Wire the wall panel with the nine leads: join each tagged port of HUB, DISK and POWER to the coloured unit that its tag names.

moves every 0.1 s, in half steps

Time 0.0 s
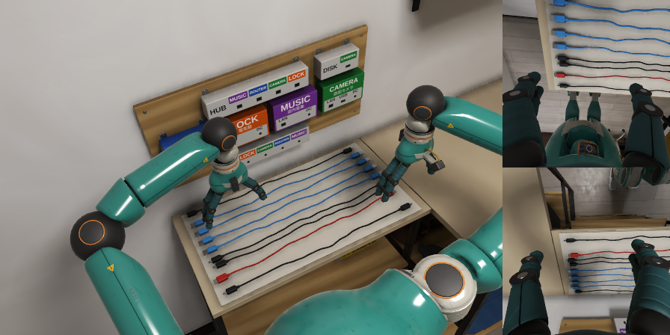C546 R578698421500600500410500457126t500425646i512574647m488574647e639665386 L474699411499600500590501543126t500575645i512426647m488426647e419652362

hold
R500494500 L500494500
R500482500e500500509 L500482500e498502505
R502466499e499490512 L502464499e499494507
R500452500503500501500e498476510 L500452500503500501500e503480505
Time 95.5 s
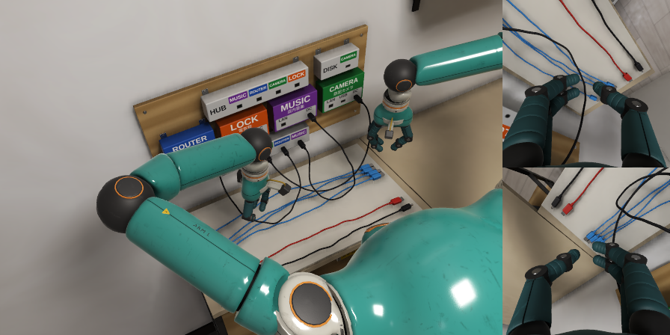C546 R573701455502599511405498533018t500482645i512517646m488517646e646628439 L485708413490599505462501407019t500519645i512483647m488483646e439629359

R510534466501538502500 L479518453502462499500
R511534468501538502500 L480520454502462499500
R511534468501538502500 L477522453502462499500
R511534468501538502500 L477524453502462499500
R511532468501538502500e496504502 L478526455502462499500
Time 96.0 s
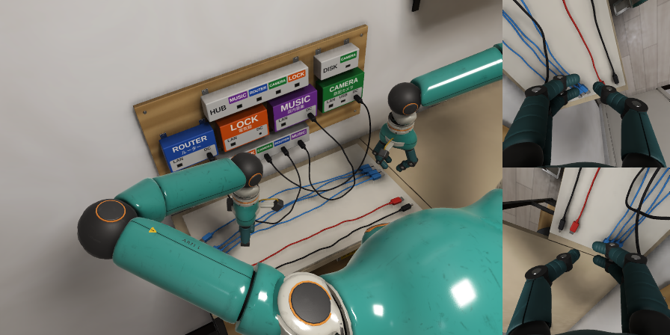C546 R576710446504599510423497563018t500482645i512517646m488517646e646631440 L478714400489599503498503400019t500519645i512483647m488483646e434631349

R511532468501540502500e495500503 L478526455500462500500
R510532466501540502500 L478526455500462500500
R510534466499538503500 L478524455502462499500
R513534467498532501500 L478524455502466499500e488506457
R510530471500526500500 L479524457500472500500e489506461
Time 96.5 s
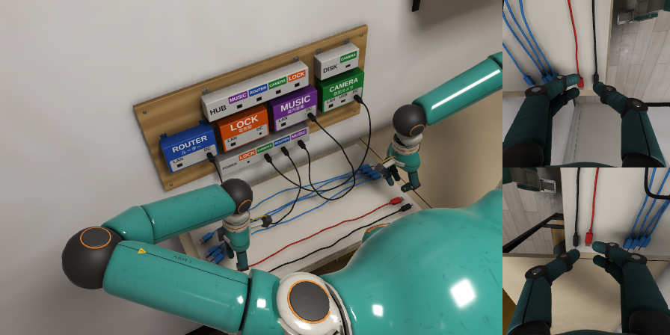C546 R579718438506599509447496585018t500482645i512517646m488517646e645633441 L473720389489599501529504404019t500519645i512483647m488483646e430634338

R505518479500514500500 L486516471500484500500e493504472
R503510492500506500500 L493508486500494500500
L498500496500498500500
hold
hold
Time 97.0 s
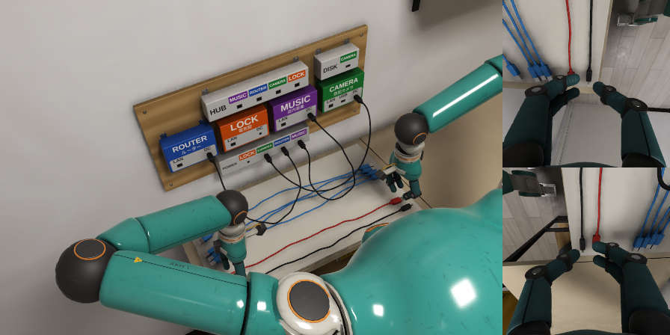C546 R580722434507599508455496589018t500482645i512517646m488517646e644634442 L470723384489599500540504408019t500519645i512483647m488483646e429635334

R504512500499500503500t500503500i500498500m500497500
R508528498498502505500t500503499m500499500
R513546498496502509500t500502500i500498500m500498500 L500500500
R515554499495502512500t500502500
R513552500496502509500t500505499i500497499m500497499
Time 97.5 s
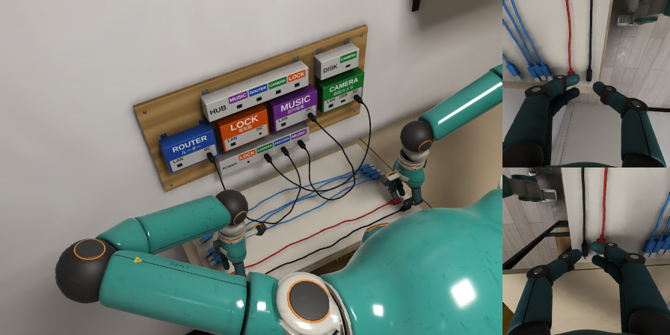C546 R582729434502600506457496590014t500484645i512515646m488516646e648639441 L470723384489599500539504408019t500519645i512483647m488483646e429635334

R508544498496502506500t500501500i500499500m500500501
R502532499t500499500m500499500
R500524500m500500501
R500514500
R500506500
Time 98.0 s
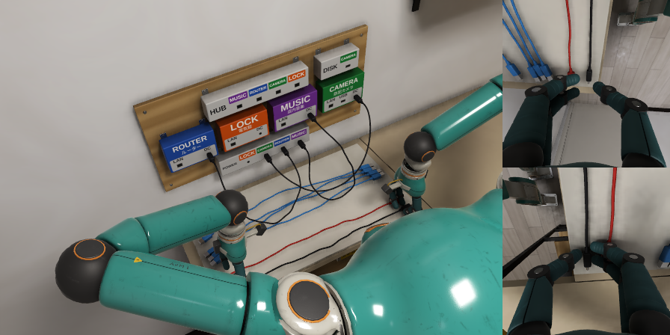C546 R583739434498600504458496591012t500485645i512514646m488515647e649643442 L470723384489599500539504408019t500519645i512483647m488483646e429635334

hold
hold
hold
R499500503t500494500i500507500m500506499
hold
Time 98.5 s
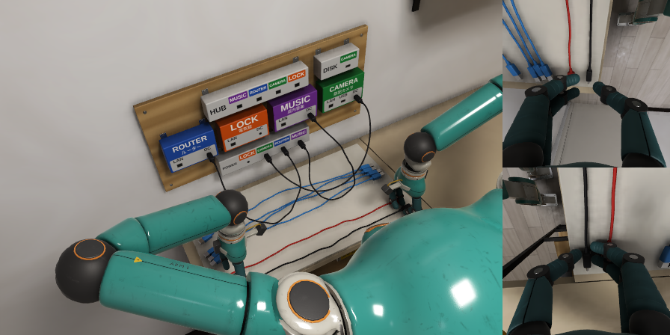C546 R583739434498600504458496591014t500484645i512515646m488515647e649644442 L470723384489599500539504408019t500519645i512483647m488483646e429635334

R497500504m500505500
R498500505
R498500505
R498498505
R497494504
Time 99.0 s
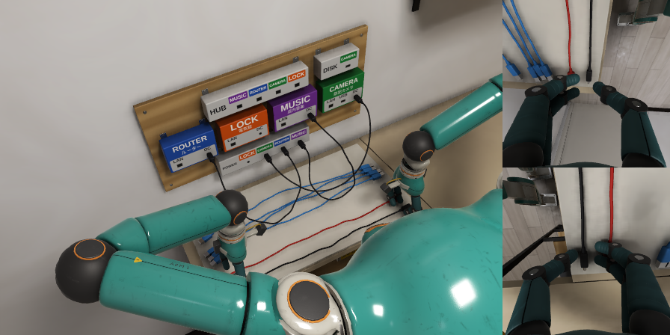C546 R583739435498600504458496591024t500479645i512521646m488520646e649643442 L470723384489599500539504408019t500519645i512483647m488483646e429635334

R498488501502500499500
R500474496504500491500
R503464492506502486500
R501474493505502488500
R502488495503500492500
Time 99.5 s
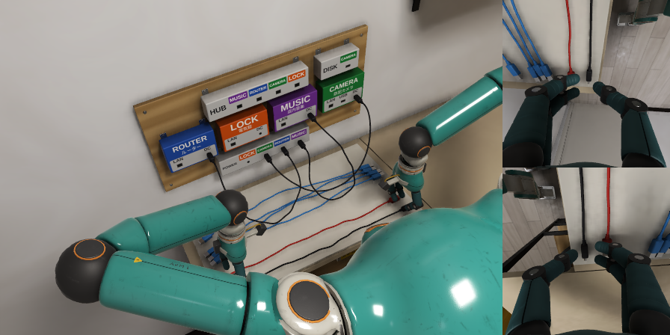C546 R583733434505600507458495591024t500479645i512521646m488520647e646641443 L470723384489599500539504408019t500519645i512483647m488483646e429635334

hold
hold
hold
R501506502m500499500 L497512499
R504510503t500504499i500497499m500497499e498498501 L496524496
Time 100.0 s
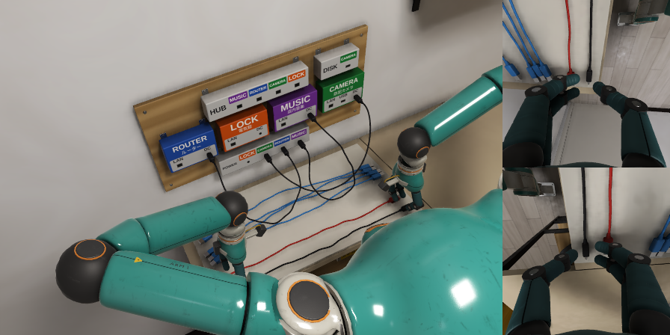C546 R583733434507599508458496591024t500479645i512521646m488520647e645640444 L470725384489599500539504408019t500519645i512483647m488483646e429635334

R505516502t500501500i500499500m500499500 L494538492
R505518502t500503499i500497499m500497499 L491546491
R505516502t500500501i500498501m500499501 L492548493
R504516503t500501500i500499500m500499500 L493546495
R503514501t500504499i500498499m500497499 L494536496e497510508
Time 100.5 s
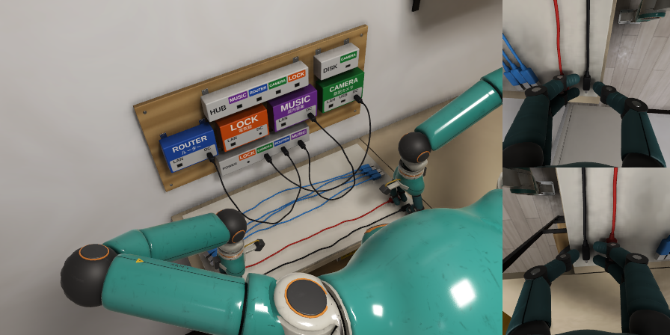C546 R585737435507599508458496591019t500481645i512518646m488517646e645642444 L468737382489599500539504408019t500519645i512483647m488483646e427641336

R501514502t500500501i500499500m500501500 L495526498
R501510502t500499501i500500501m500501501 L497518499
R500508500m500501501 L500512500
L500506500
hold
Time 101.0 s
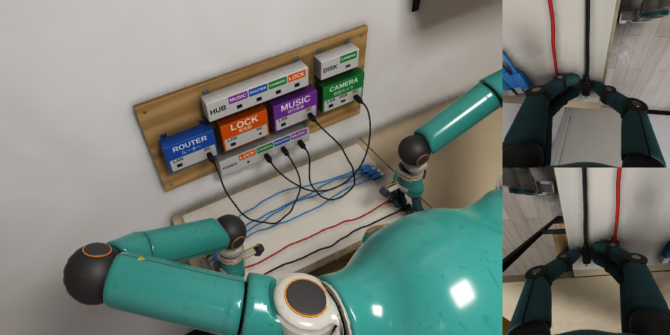C546 R585739435507599508458496591019t500482645i512518647m488518647e644644445 L467740381489599500539504408019t500518645i512483647m488483646e427642338

hold
Lt500501500
Rt500499500
hold
hold
Rt500499500
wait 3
R501502502t500503500i500495500m500495500 L500504500t500497500i500504500m500504500
R501504502t500504500i500494500 L500506500t500496500i500505500
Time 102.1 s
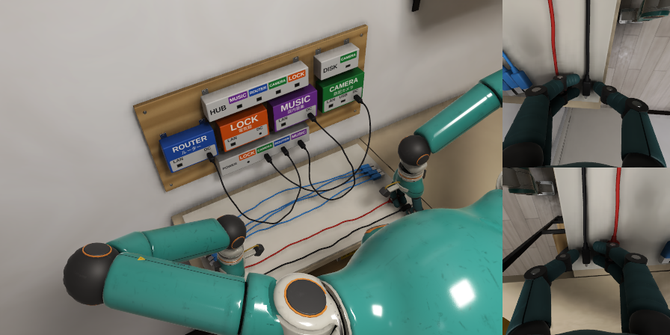C546 R585739435507599508458496591019t500481645i512517647m488517647e644644445 L467740381489599500539504408018t500519645i512483647m488483646e427642337

R501508502t500505500m500494500 L498508501m500504500
R503510501t500505500i500494499m500494499 Lt500496500i500505500m500505500
Rt500505500i500494500m500494500 L498510501i500505500
Rt500501500m500499500 Lt500496500i500506500m500505500
Ri500493499 Lt500495500m500505500
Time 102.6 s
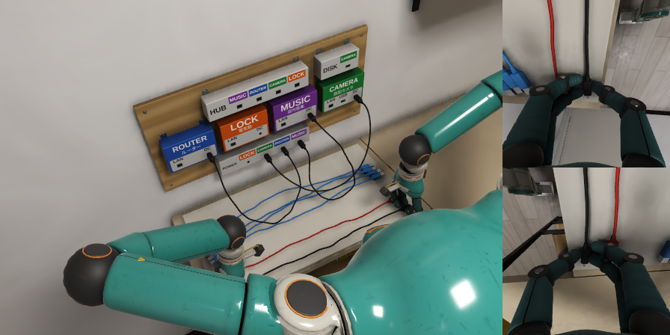C546 R585739435506599508458495591012t500484646i512515648m488511647e645644444 L467740381490599500539504408012t500517646i512486647m488489647e427642337

R503508501t500500499i500492499 L498508501t500499500i500507499m500501500
R500500500499494498500i500492499 L501502502500506500500i500508499m500499500
R497488499499488498500i500492499 L504490504500512500500
R487470496498478496500i500492499 L516476510501522502500t500494498i500504498m500505498
R474454493496470497500t500510496i500493496m500492496 L528464515499530503500t500484493i500509495m500512495
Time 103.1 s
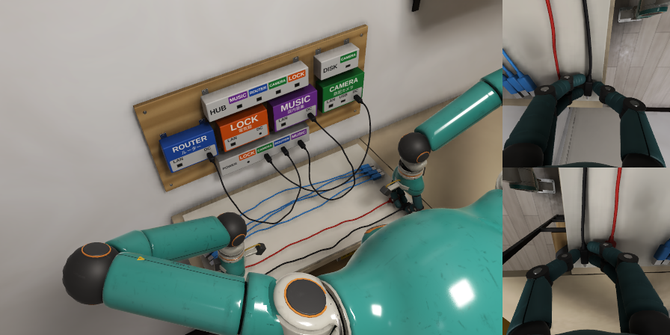C546 R584736435507599508450496587010t500483646i512509648m488511647e644642444 L469738383489599501531504405010t500517646i512491648m488489647e427641338

R466448490496464497500t500520491i500487493m500485493e474466502 L534462523498536501500t500482493i500510495m500513495
R462448492496462497500t500527485i500481489m500480490e470462502 L536462531498538501500t500482492i500513494m500513495
R461448493499462498500t500525487i500480490m500481491 L536464536498538501500t500482491i500514493m500514493
R462450495499462498500 L532466538498538501500i500515493m500515493
R461448497500462500500t500523488i500481490 L528462542500538500500
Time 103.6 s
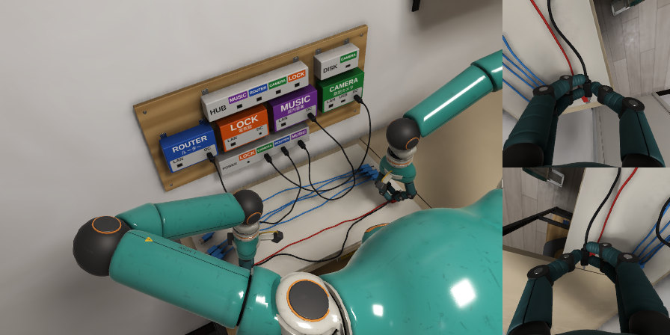C546 R574722433506599509423499564005t500486644i512508646m488509646e637633445 L478727391489599503497503400006t500514645i512491647m488491647e431636347

R460448500500462500500 L526464543498538501500t500483492
R461448502500462500500 L524464544498538501500
R459448503500462500500 L520464546498538501500
R459450507500462500500 L517464547500538500500e519478524
R460452509499462498500 L515466548500538500500
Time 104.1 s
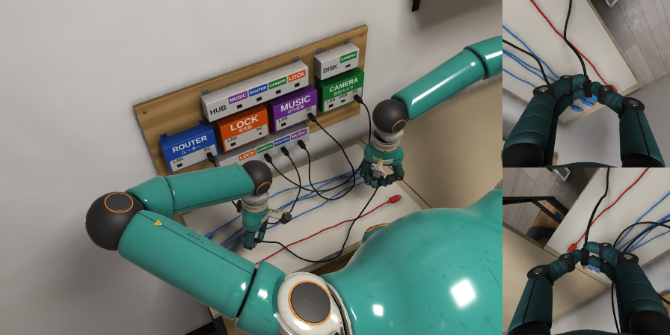C546 R563708433502599510406499533005t500486644i512508646m488509646e631627444 L484717403490599506462502408006t500514645i512491647m488491647e436631355

R457454512499462498500 L513470549498538501500
R455458518500462500500 L511474553498538501500
R453462521500462500500 L508476556500540500500
R453462521502462499500 L507480559500540500500
R451464522499462498500e464488500 L507488559498538501500
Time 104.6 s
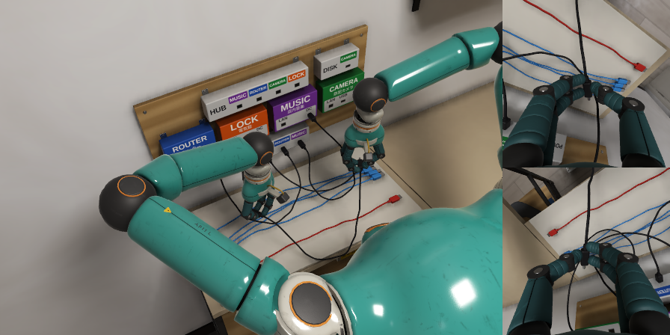C546 R552697437500599510400499501005t500486644i512508646m488509646e624624444 L487711416492599508434501425006t500514645i512491647m488491647e441630362

R453464526499462498500 L505492560498538501500
R453464528500462500500 L503496561498538501500
R453462528502462499500 L503496564501538502500
R453464530501462497500 L502496566501538502500e524508535
R452464533499462498500 L500496567500536500500e527508536
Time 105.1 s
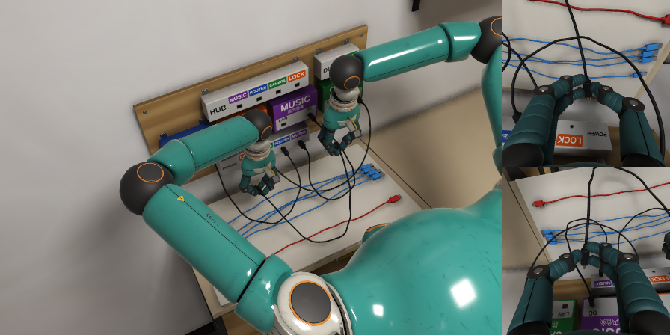C546 R539687444497599510406501466005t500486644i512508646m488509646e614622445 L488709433494599509412499453006t500514645i512491647m488491647e446632372

R454468538500470500500 L495496565500528500500
R458474541500478500500 L490496561500520500500
R470486533 L490498543
R485496523502496499500 L493500521
L496500506501500502500
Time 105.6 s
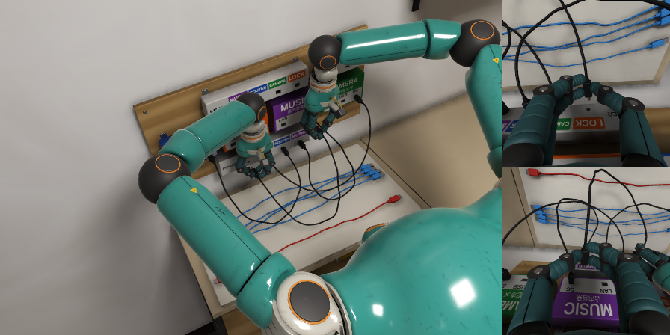C546 R528680454496600509415501447005t500486644i512508646m488509646e605623445 L487708448496600509404499470006t500514645i512491647m488491647e451636379

R499500503
hold
L500500500
hold
hold
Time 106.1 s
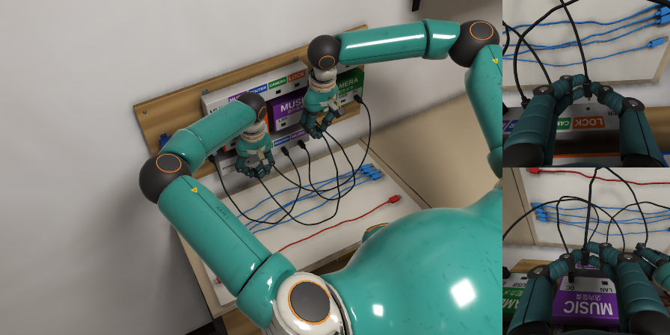C546 R528680454496599509415502447005t500486644i512508646m488509646e605624445 L487708448496599509404499471006t500514645i512491647m488491647e452636379

hold
hold
hold
hold
hold
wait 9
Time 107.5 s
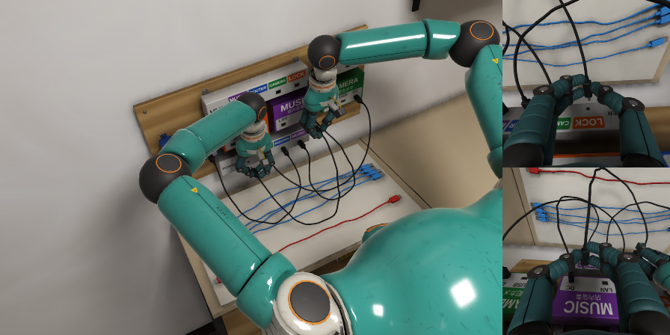C546 R528680454496599509415502447005t500486644i512508646m488509646e605624445 L487708448496599509404499470006t500514645i512491647m488491647e452636379

hold
hold
hold
hold
hold
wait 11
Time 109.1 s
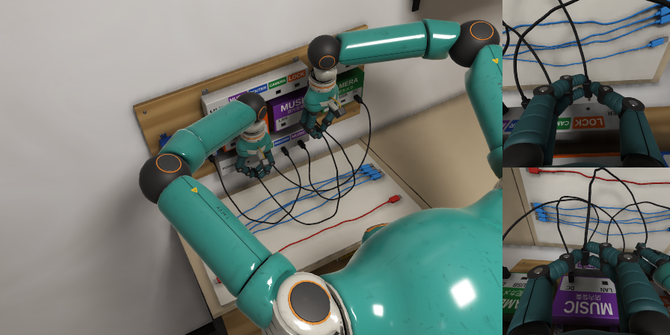C546 R528680454496599509415502447005t500486644i512508646m488509646e605624445 L487708448496599509404499471006t500514645i512491647m488491647e452636379

hold
hold
hold
hold
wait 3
L498500510498504501500
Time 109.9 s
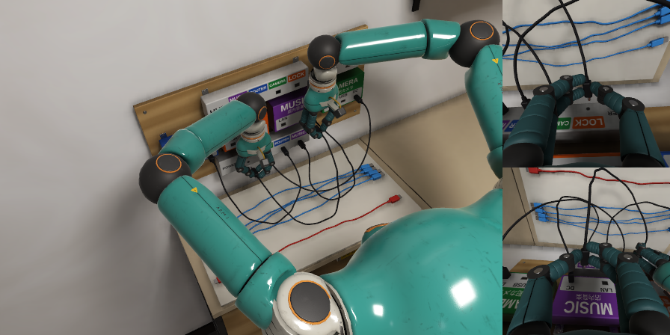C546 R528680454496599509415502447005t500486644i512508646m488509646e605624445 L487708448496599509404499471006t500514645i512491647m488491647e452636379

L495502518498508501500
L493502521498508501500
L493502521498506501500
L495500516
L495500512
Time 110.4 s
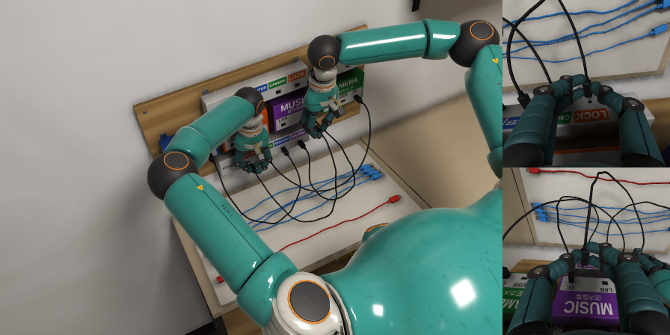C546 R528680454496599509415502447005t500486644i512508646m488509646e605624445 L485708453495600508403497476006t500514645i512491647m488491647e454638382

L494498510503500501500
L492498511
L491496513t500482492i500515493m500516493
L491496518503498501500t500479490i500517492m500518492
L487494522505498502500t500477488i500519490m500520490
